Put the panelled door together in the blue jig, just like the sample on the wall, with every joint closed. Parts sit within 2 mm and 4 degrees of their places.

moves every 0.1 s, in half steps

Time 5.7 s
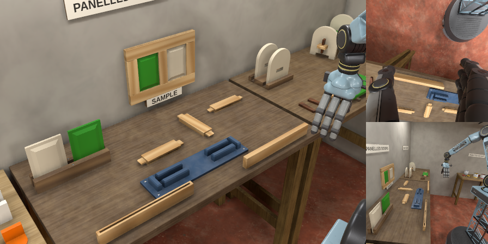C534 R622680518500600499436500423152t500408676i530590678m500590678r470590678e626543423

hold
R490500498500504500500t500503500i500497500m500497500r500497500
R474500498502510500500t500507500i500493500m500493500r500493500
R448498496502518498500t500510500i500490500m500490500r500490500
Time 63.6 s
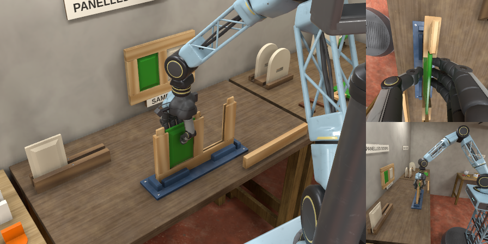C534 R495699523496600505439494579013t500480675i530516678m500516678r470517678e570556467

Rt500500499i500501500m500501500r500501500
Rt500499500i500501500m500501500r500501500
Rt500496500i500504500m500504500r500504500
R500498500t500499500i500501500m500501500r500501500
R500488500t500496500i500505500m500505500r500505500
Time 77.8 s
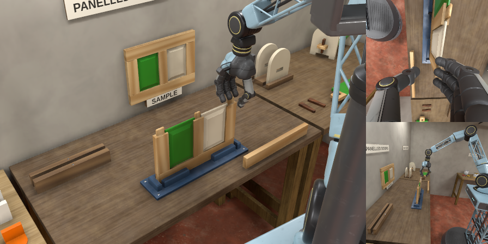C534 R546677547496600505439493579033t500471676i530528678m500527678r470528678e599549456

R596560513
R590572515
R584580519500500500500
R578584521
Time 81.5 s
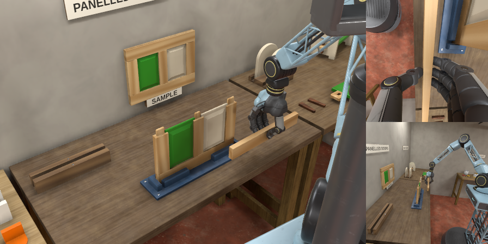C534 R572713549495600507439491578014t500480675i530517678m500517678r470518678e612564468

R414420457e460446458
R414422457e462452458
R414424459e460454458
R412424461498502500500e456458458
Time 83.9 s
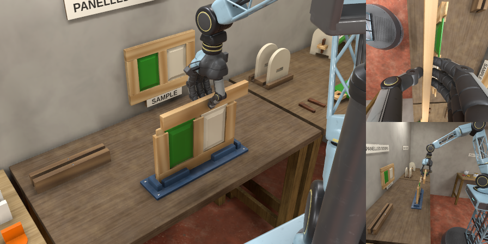C534 R518664524496600506439492579014t500480675i530517678m500517678r470518678e585539441

R492502512
R484506524
R476508532
R472512534
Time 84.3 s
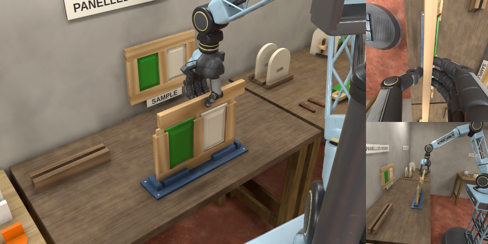C534 R515666528496600506439492579014t500480675i530517678m500517678r470518678e584541447

R474514534502500502500
R482520526
R488524518
R494526508
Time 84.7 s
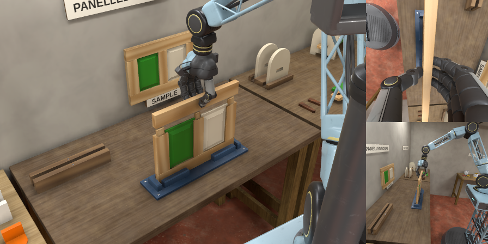C534 R511669534495600507439492579014t500480675i530517678m500518678r470518678e582546454

R498522502
R500516498e506508512
R500508498e506506508
R500504500e502502504
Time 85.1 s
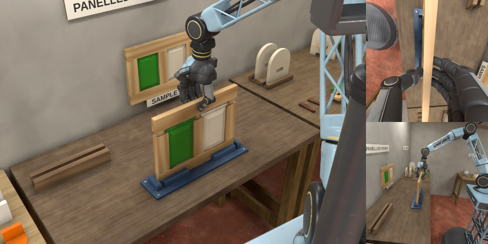C534 R510674534495600507439491579014t500480675i530517678m500518678r470518678e583547456

Re498500500
hold
hold
R500500498
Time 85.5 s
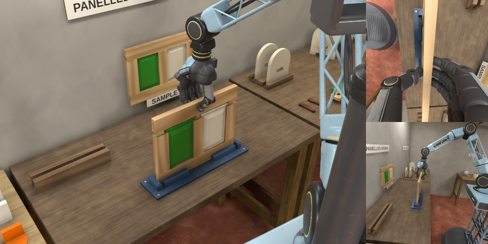C534 R510674534495600507439491579014t500480675i530517678m500518678r470518678e583547456

R500504498
R500510500
R500516500
R500518500
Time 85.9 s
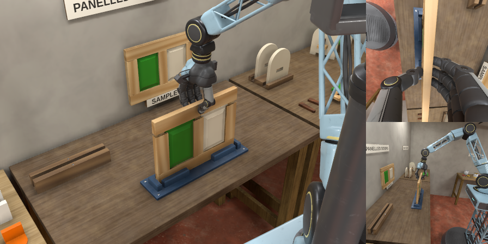C534 R510677534495600507439491579014t500480675i530517678m500518678r470518678e582548457

R500516500
R500512500
R502508500
R502504500
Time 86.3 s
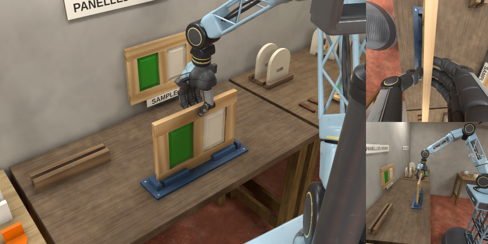C534 R510679534495600507439491579014t500480675i530517678m500518678r470518678e582549458

Rt500522491m500487495r500487495
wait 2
R500500500t500511496i500493498m500493498r500493498
Rt500500499i500499500m500499500r500500501
R500500500t500499500i500501500m500501500r500501500
hold
Ri500501500m500501500r500501500
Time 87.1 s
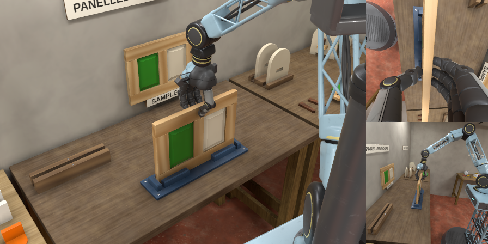C534 R510679534495600507439491579018t500478676i530519678m500519678r470519678e582549458

R500498500r500500499
R500488500t500498500i500503500m500503500r500503500
R500472498t500493500i500509500m500509500r500508500
R506442490t500487500i500511500m500511500r500511500
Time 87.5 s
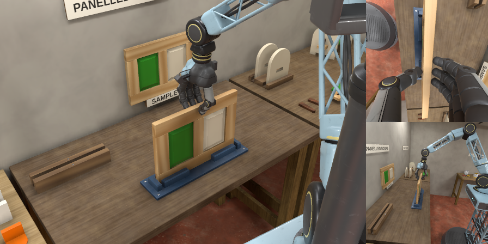C534 R510675534495600507439491579027t500475676i530524678m500524678r470524678e582548457

R514418482t500487500i500512500m500512500r500512500
R524402468t500487500i500511500m500511500r500511500
R530402462t500489500i500511500m500511500r500511500e517458422
R526422466
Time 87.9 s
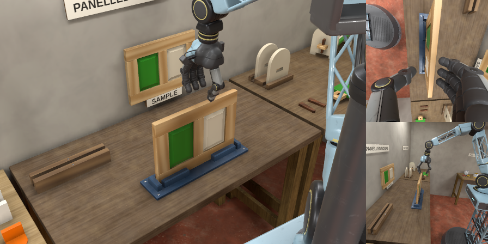C534 R515655528495600508439491579054t500460676i530538679m500538679r470538678e585539442

R518448476
R508476490
hold
hold
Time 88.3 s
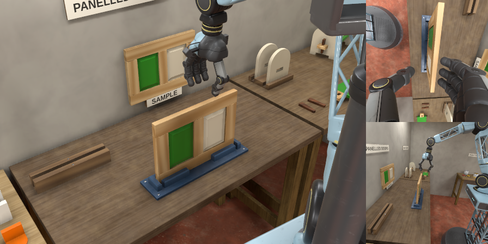C534 R517650526495600507439491579060t500458676i530540678m500541678r470541678e586536436

R500502500
hold
hold
hold
R502502500
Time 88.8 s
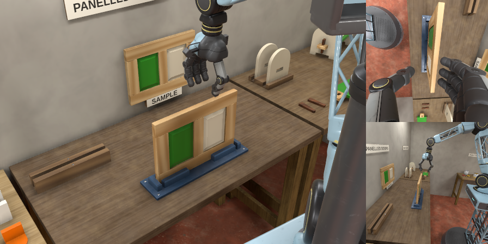C534 R517650526495600507439491579060t500457676i530540678m500541678r470541678e586536436

hold
hold
hold
hold
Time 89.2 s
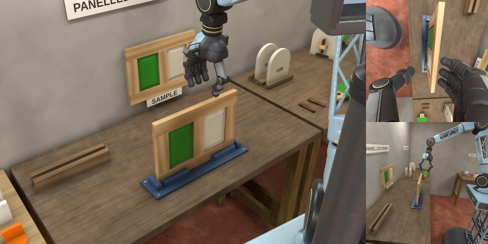C534 R517651526495600507439491579060t500457676i530540678m500541678r470541678e586536436

hold
hold
hold
hold
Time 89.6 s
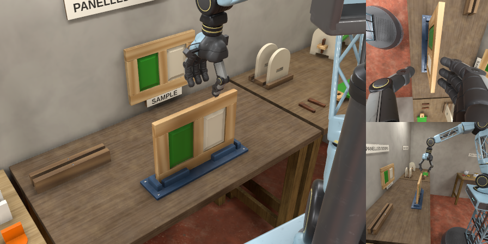C534 R517651526495600507439491579060t500457676i530540678m500541678r470541678e586536436

done
